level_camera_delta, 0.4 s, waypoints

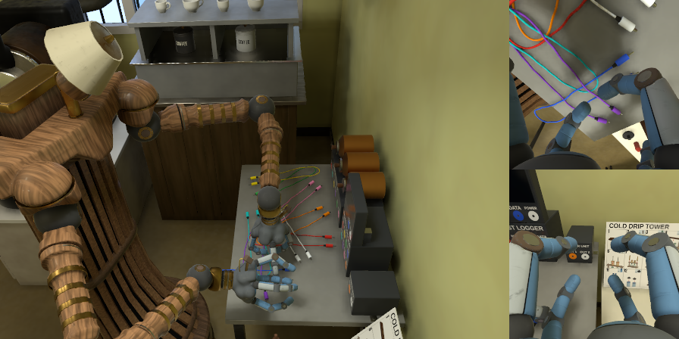R 58 1120 775, 99 17 1, -12 70 -71, 76, tips 0 -48 179, 47 0 179, 0 48 179, -48 0 179. L 4 1231 991, 0 100 0, 99 0 11, 22, tips 0 21 163, 147 0 157, 0 -21 162, -146 0 158. Base. Camera 1328, -3 64 77, 100 5 0

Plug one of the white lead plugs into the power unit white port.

R500500500500500500501t500500500i500500500m500501500r500500500 L598494507500483500501t500500500i500500500m500500500r499500499 B500500500
